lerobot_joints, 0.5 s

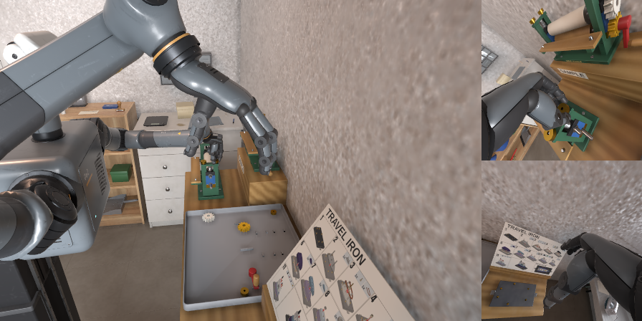R joints 38 122 11 119 111 -97 62, 413 -331 590, 0 0 -100, 91 -42 0, 96, tips 17 -13 122, 29 106 123, 6 107 125, -18 107 121. L joints 1 65 -6 121 29 -95 82, 503 455 197, 0 0 -100, -57 -82 0, 19, tips 16 -28 124, 25 -63 125, 6 -63 125, -13 -40 66. Torso joints 754. Base. Camera 340 -730 775, 20 88 -44, 97 -22 1
{"right_j1.pos": 38.1, "right_j2.pos": 122.0, "right_j3.pos": 11.0, "right_j4.pos": 119.5, "right_j5.pos": 110.8, "right_j6.pos": -96.5, "right_j7.pos": 61.5, "right_grip.pos": 100, "right_thumb_x.pos": 16.8, "right_thumb_y.pos": -12.7, "right_thumb_z.pos": 121.9, "right_index_x.pos": 29.1, "right_index_y.pos": 106.0, "right_index_z.pos": 123.5, "right_middle_x.pos": 5.6, "right_middle_y.pos": 107.0, "right_middle_z.pos": 124.6, "right_ring_x.pos": -18.0, "right_ring_y.pos": 106.8, "right_ring_z.pos": 121.1, "left_j1.pos": 1.1, "left_j2.pos": 64.9, "left_j3.pos": -5.6, "left_j4.pos": 120.9, "left_j5.pos": 29.1, "left_j6.pos": -95.0, "left_j7.pos": 81.6, "left_grip.pos": 20, "left_thumb_x.pos": 16.5, "left_thumb_y.pos": -27.5, "left_thumb_z.pos": 123.6, "left_index_x.pos": 24.9, "left_index_y.pos": -62.5, "left_index_z.pos": 125.1, "left_middle_x.pos": 5.6, "left_middle_y.pos": -63.1, "left_middle_z.pos": 124.7, "left_ring_x.pos": -13.1, "left_ring_y.pos": -40.1, "left_ring_z.pos": 66.3, "t1.pos": 754.4, "forward.pos": 0.0, "left.pos": 0.0, "turn_left.pos": 0.0}

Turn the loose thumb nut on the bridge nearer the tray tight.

{"right_j1.pos": 37.9, "right_j2.pos": 122.1, "right_j3.pos": 11.1, "right_j4.pos": 119.4, "right_j5.pos": 110.8, "right_j6.pos": -96.4, "right_j7.pos": 61.5, "right_grip.pos": 100, "right_thumb_x.pos": 16.8, "right_thumb_y.pos": -12.7, "right_thumb_z.pos": 121.9, "right_index_x.pos": 29.1, "right_index_y.pos": 105.9, "right_index_z.pos": 123.5, "right_middle_x.pos": 5.6, "right_middle_y.pos": 107.0, "right_middle_z.pos": 124.6, "right_ring_x.pos": -18.0, "right_ring_y.pos": 106.8, "right_ring_z.pos": 121.1, "left_j1.pos": -13.0, "left_j2.pos": 68.4, "left_j3.pos": 8.9, "left_j4.pos": 121.7, "left_j5.pos": 46.9, "left_j6.pos": -68.7, "left_j7.pos": 41.2, "left_grip.pos": 1, "left_thumb_x.pos": 19.1, "left_thumb_y.pos": -54.3, "left_thumb_z.pos": 114.3, "left_index_x.pos": 23.9, "left_index_y.pos": -49.2, "left_index_z.pos": 119.7, "left_middle_x.pos": 5.6, "left_middle_y.pos": -50.3, "left_middle_z.pos": 118.8, "left_ring_x.pos": -13.2, "left_ring_y.pos": -40.2, "left_ring_z.pos": 60.8, "t1.pos": 754.3, "forward.pos": 0.0, "left.pos": 0.0, "turn_left.pos": 0.0}
